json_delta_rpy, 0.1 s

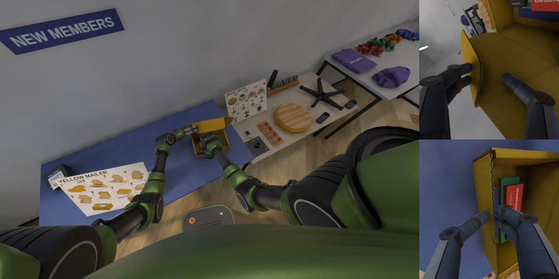R 515 -84 68, 45 3 -89, 89 6 45, 0, tips 0 -7 144, 12 8 146, -12 7 146. L 635 -27 187, 39 -89 -23, 42 40 -81, 46, tips 0 29 145, 12 -34 147, -12 -35 147. Base. Camera 97 -12 992, 48 -10 -87, -20 -98 0

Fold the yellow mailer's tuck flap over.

{"right": {"position": {"x": -0.2, "y": 0.5, "z": 0.8}, "thumb": {"thumb_x": 0.0, "thumb_y": -6.1, "thumb_z": 2.0}, "index": {"index_x": 0.0, "index_y": 6.1, "index_z": 2.0}, "middle": {"middle_x": 0.0, "middle_y": 6.0, "middle_z": 2.0}}, "left": {"position": {"x": -0.1, "y": 0.9, "z": 2.0}, "grip": 0.41}}
